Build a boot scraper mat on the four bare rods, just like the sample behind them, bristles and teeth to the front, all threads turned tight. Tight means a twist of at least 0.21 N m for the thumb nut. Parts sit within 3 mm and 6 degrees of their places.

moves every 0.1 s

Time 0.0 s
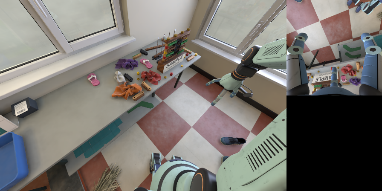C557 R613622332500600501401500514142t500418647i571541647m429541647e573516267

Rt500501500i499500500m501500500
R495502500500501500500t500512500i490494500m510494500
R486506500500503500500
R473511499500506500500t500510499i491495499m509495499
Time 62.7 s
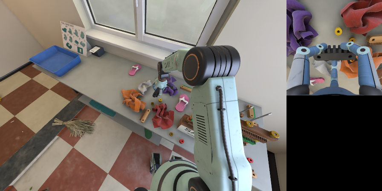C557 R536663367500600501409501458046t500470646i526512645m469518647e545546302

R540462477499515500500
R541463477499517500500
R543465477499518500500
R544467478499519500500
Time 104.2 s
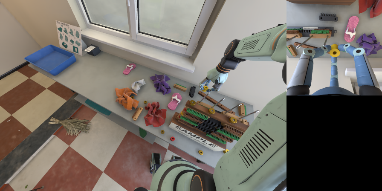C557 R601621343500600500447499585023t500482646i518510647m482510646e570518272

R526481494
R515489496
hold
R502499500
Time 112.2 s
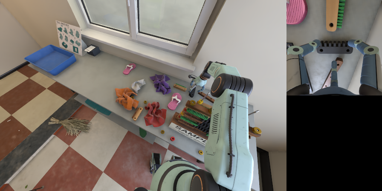C557 R615679384493600504581504558081t500451646i542524646m458524647e588580310

R500512501t500506500i495497500m505497500
R499515502t500512500i490494500m511494500
R499515502t500512500i490494500
R499512501t500512500i490494500m511494500
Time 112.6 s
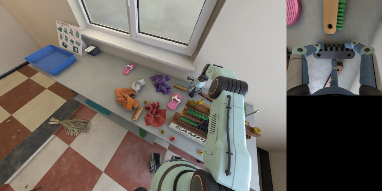C557 R615686385492600504581504558060t500463647i533519647m467519647e588584310

R499508500t500504500i496498500m504498500
Rt500504499i495497499m505497499
R500502500t500505498i493497498m509495497
hold
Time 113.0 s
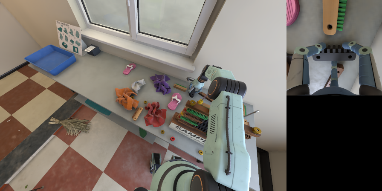C557 R615687385493600505581503558051t500467646i529515646m469518646e588586311

Rt500506499i492497498m510494497
Ri493499499
hold
Rm509494498
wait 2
R501492498i494501499
R503481494
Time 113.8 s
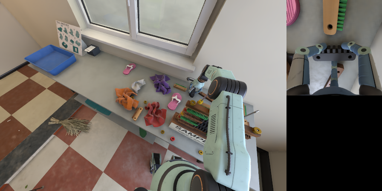C557 R615686385493600505581503558049t500469646i527514646m469518647e588584310

R507466488500497500500
R509455481500493500500
R511451476500487499500i494501499m510493497
R512453473500481499500
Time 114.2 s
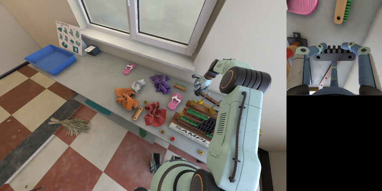C557 R618668377493600505575502567049t500469646i527515646m468518647e589565305

R512456473499477499500i495497498m511494497
R512457473499475499500
R511459473499474499500
R511460473499473499500
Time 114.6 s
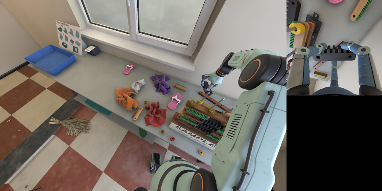C557 R624650365494600502546501589048t500469646i527513645m469518647e589548296

R510461474498472500500i494501499m510494497
R510461474498472500500
R510463472499472500500
R510465469499472500500
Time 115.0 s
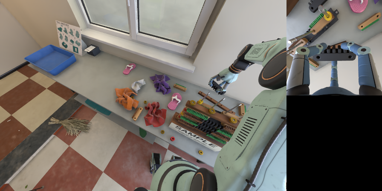C557 R627635355495600499510501599048t500469646i527513645m469518647e588536286

R510466466499473500500
R510467464499474500500i494501499m509493497
R510468461498475501500
R511469459498478501500
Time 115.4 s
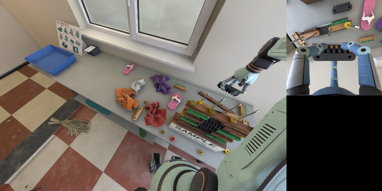C557 R632620340496600497470502595048t500469646i526513645m469518647e585525275

R511473461499483501500
R510477465499487500500
R508484475499493500500
R505490486
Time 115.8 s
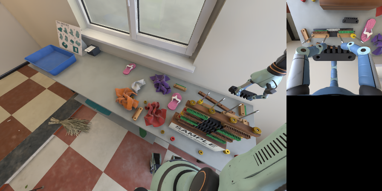C557 R637609323496600495448502585048t500469646i526514645m468518647e583519266

hold
R500499499
R500500500499500500500
Ri495502499m510493497
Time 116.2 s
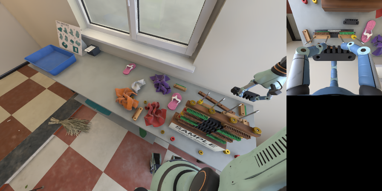C557 R637608321496600494448503585048t500469646i526514645m468518647e582518265

R500502500
R499511500501500499500
R498522501i496499499m511495497
R498527501501500498500
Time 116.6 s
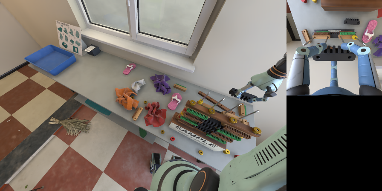C557 R637611321497600495448503585048t500469646i526514645m468517647e583519266

R499529501
R499523500
R500516500
R500510499
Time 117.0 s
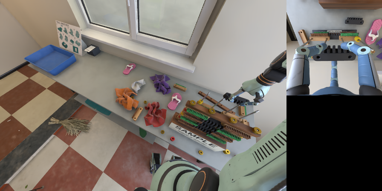C557 R637623321498600495448503585048t500469646i526513645m469518647e584521268

R500507499
R499505499i494501499m510493497
R499504499
R500503501
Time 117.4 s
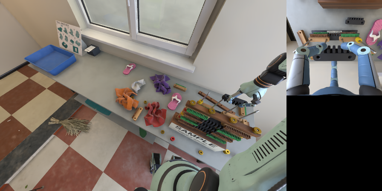C557 R636625321498600495448503585048t500469646i526513645m469518647e585521269

R501503502
R501505501
R500505499
R499507499
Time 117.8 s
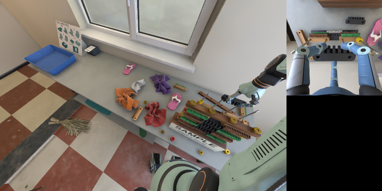C557 R637628321498600495448503585048t500469646i526513646m468518647e586522269

R500511500501500500500
R500520499505499497500
R499529498509499495500
R498534498511500494500
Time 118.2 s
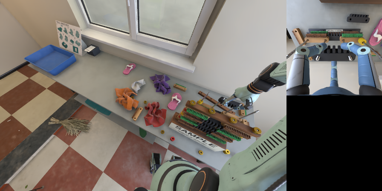C557 R637636321502600502447499585048t500469646i526514646m468518647e586522270

R499536498511500494500i496499499m511494497
R500535498507500497500
R500533499503500499500m511495497
R499532500
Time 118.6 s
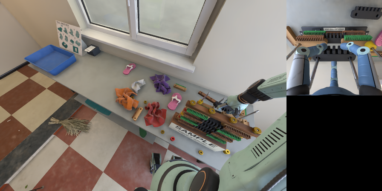C557 R637652321507599513448493585047t500470646i525512645m468518647e589526273

R499530500i497501499m511494497
R500520500
R500510500
hold
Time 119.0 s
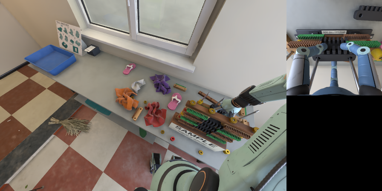C557 R637661321507599513448493585046t500471646i525512645m468518647e593530276

R500502500t500501500m508495498
Ri499500500m503498499
Rt500499500i501501500m499501500
Rt500497500i503502500m498502500
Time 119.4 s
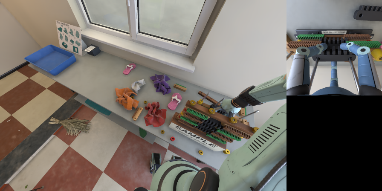C557 R637661321507599513448493585048t500470646i525512645m467519647e593530276

R500501500t500494500i505503500m496502500
Rt500490500i508506501m495503499
Rt500492501i507506502m498502500
Rm501500500
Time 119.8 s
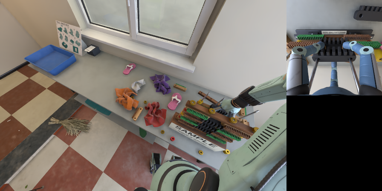C557 R637661321507599513447493585061t500462646i531516645m463521647e593530277

Ri503503501
hold
Rm501499500
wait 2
R500494500
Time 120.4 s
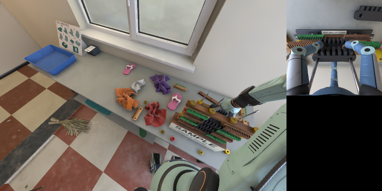C557 R637661321507599513447493585065t500459647i535520646m464520647e593530276

R500486500
R500469500
R500453500
R500444500
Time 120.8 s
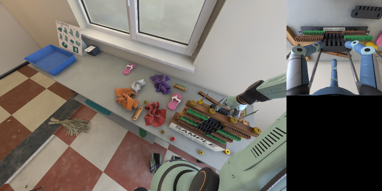C557 R637648321507599513447493585065t500459647i535520646m465520647e588524271

R501441499t500505500i496497500m505497500
R505443492
R511450482t500505500i496498500m505497500
R519473466499499501500t500505500i496498500m505497500
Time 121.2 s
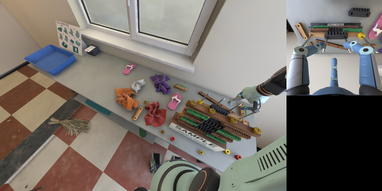C557 R639623317507599513447493585056t500464647i531518646m469518647e580515260

R525496454498498501500t500505500i496498500m504498500
R525516451497496501500t500503499i496498499m505497498
R522528452496494501500t500502500i498499500m502499500
R518535454495492501500t500503499i496498499m505497499
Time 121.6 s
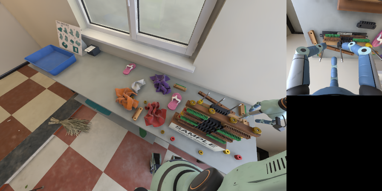C557 R649628296505599510442494582046t500469646i527516646m474515646e585515255

R516538456495492501500t500499500i501500500m499501500
R513541456495492501500t500499500i500500501m499501500
R510541457495492501500
R507543457496492501500
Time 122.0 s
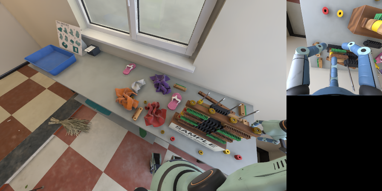C557 R655645277502600504433498574046t500469646i527516647m474515646e597520255

R505544458496493501500
R503546460497496501500
R503546463498497500500
R502544470
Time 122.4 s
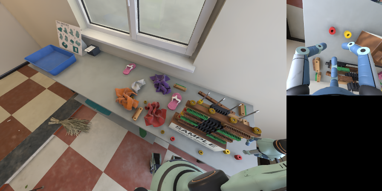C557 R657665259500600500427500568046t500469646i527516647m474515646e611529253

R501539478
R500528487
R500517494
R500508498
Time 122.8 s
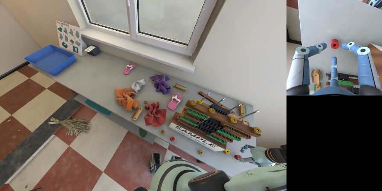C557 R657678252500600500427500568046t500469646i527516647m474515646e620537252

hold
hold
hold
R499506501
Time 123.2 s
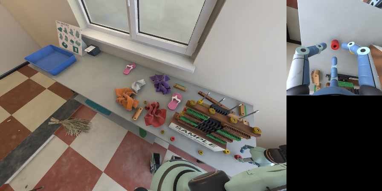C557 R657679252501600500427501568046t500469646i527516647m474515646e620537252

R498512501500501501500
R498516500
R499516500501500500500t500505500i494496499m504497500
R500512500t500511500i489493499m509494500
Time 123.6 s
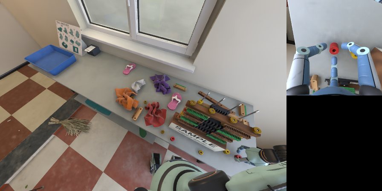C557 R657686252500600500427499569041t500471646i524514647m475514646e624542253

R500508500t500511500i489494499m510494500
Rt500511500i494497500m509495500
Rt500502499i496498498m504498498
Rt500504497i492496496m507496496
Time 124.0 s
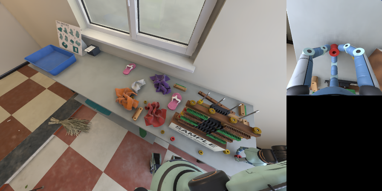C557 R657687252500600500427500569025t500479647i517510646m482511647e625543253

Rt500504497i492495496
Ri493496497
hold
hold
R500492502
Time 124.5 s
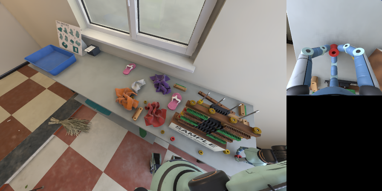C557 R657687252500600500427500569024t500479646i516509646m482510646e625543253

R501480505
R502466512
R503456519500501500500
R505452526499503500500
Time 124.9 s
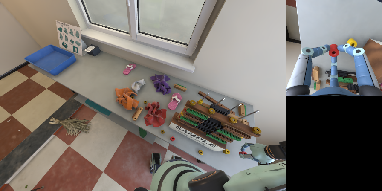C557 R657676256500600501427500569024t500479646i516509646m482510646e616534253

R506452530499504501500
R507452533500505501500
R508453534500506501500
R509453535500507501500
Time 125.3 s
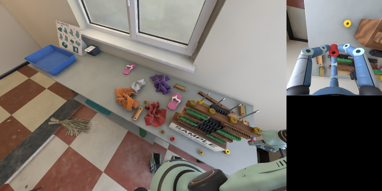C557 R660652272500600500433500575024t500479646i516509646m482510646e604525256

R509455535500507501500
R509457537501506500500
R510457539501506500500
R510459541500506501500
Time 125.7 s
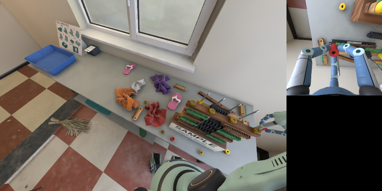C557 R664632288500600500441500581024t500479646i516509646m482510646e598522258

R510463541500506501500
R509468539500504500500
R506475534501503500500
R504483525
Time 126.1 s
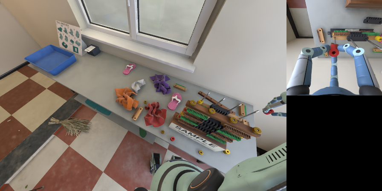C557 R668617305499600500447500585024t500479646i516509646m482510646e598524263

R503490515
R502496507
hold
hold
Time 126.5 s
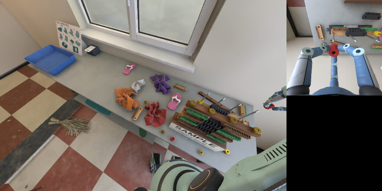C557 R668615309499600500447499585024t500479646i516509646m482510646e599526264

hold
R500509499
R500518499
R500520500499501500500
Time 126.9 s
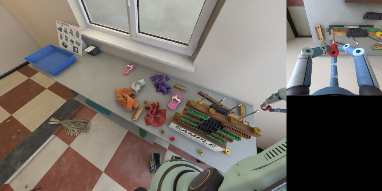C557 R668619309499600501447499585024t500479646i516509646m482510646e600527265

R500518500
R500514500500500500500
R500508500
R500507500
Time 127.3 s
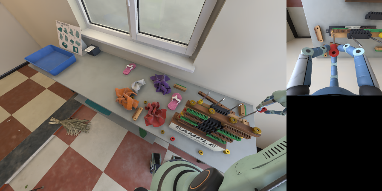C557 R668625309499600500448499585024t500479646i516509646m482510646e601528266

R500508500
R500510500
R500512500501500500500
R500514499505500503500
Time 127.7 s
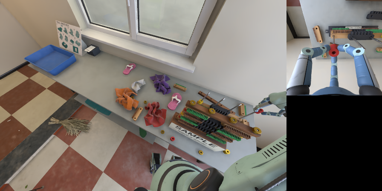C557 R668630309498600502448498585024t500479646i516509646m482510646e602530266

R501514498510500506500
R501513498512500507500
R501513498512500507500
R501513499512500507500
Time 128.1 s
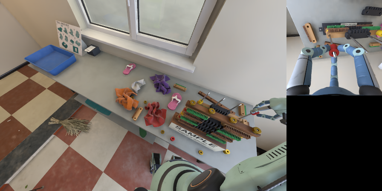C557 R669636309488598518449478583024t500480645i516509646m482510646e607532264

R501514499513500507500
R500514498513500508500
R500513498512500508500
R501514499512500507500
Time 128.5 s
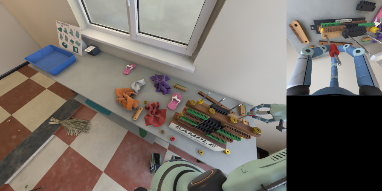C557 R669641308477591536452458577024t500479645i516509646m482511646e614536261

R501516499512500506500i495496498m507494497
R500523500508500504500
R499530501
R499534501
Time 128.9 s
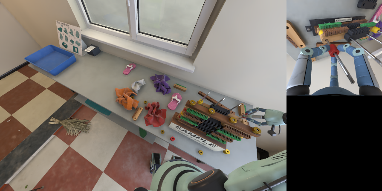C557 R669652308473586544454449573025t500479645i517509646m481510647e621542260

R499533501
R499523501
R500511501
R499504501
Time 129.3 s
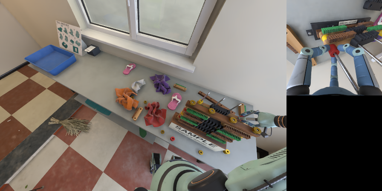C557 R669660308473586544454449573025t500479645i517509646m481511647e624548261

Rt500503499i495498498m506496497
Rt500501500i498499499m502498499
Rt500499500i501500500m499500500
Rt500496500i503501500m497501500
Rt500494501i505502500m496502500
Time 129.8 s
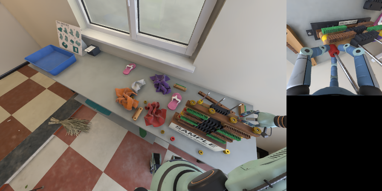C557 R669660308473586544454449573028t500478645i518509646m479511647e624548261

R500502501t500490502i509505500m494504500
Rt500488502i507505500
Rt500487503m497502500
Rt500486503
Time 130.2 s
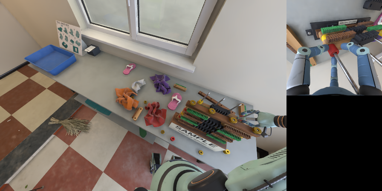C557 R669660308473586544454449573040t500475644i525514646m474515647e624548261

Rt500485504
Rt500484504
Rt500483504
R500503500t500489503
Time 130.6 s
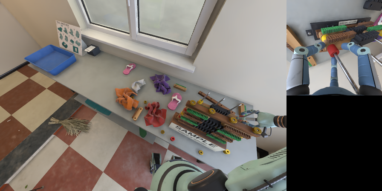C557 R669660308473586544455449573050t500461648i526515646m474515647e624548261

Rt500506500
Rt500510499
Rt500509499
R500499500
